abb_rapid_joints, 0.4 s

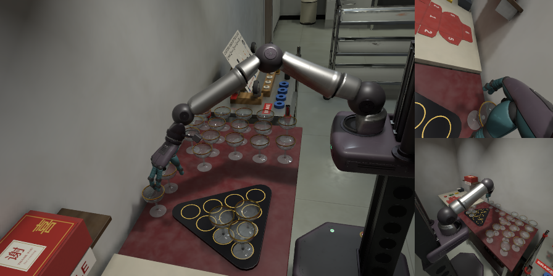R joints 3 68 45 58 -22 36 -35, 694 285 181, -1 0 -100, 53 84 0, 95, tips 15 -8 124, 24 101 125, 6 102 125, -10 40 66, -21 39 60. Torso joints 709. Base. Camera 242 1113 960, 28 -78 -56, -96 -27 -9
MoveAbsJ [2.9,68.2,44.8,57.8,-22.4,36.2,-34.8], vmax, fine, tool0;
g_MoveTo 95.3;
Set_thumb [15.1,-8.4,124.1];
Set_index [23.7,101.4,125.4];
Set_middle [5.8,102.4,125.3];
Set_ring [-9.7,40.0,66.0];
Set_little [-21.1,38.6,59.9];
Set_torso [709.5];
Set_base [0.0,0.0,0.0];

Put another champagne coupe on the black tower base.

MoveAbsJ [-6.0,77.6,34.8,38.3,-22.7,35.2,-21.0], vmax, fine, tool0;
g_MoveTo 95.5;
Set_thumb [15.1,-8.4,124.6];
Set_index [23.8,101.4,125.4];
Set_middle [5.8,102.2,125.3];
Set_ring [-9.7,40.0,65.9];
Set_little [-20.9,38.6,60.0];
